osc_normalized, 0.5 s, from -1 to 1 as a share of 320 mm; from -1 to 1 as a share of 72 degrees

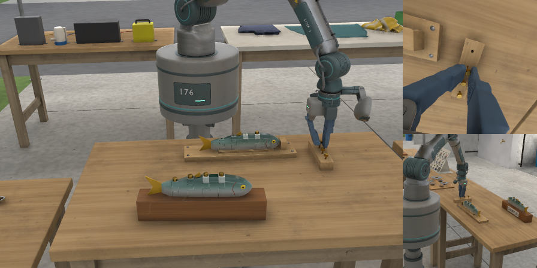R 442 467 50, 0 0 -100, -15 99 0, 10. Base. Camera 1603 261 631, -89 -14 -44, -14 99 -2

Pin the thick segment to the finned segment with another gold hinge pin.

[-0.002, -0.002, 0.109, 0.000, 0.000, 0.000, 0.82, 0.000, 0.000, 0.000]
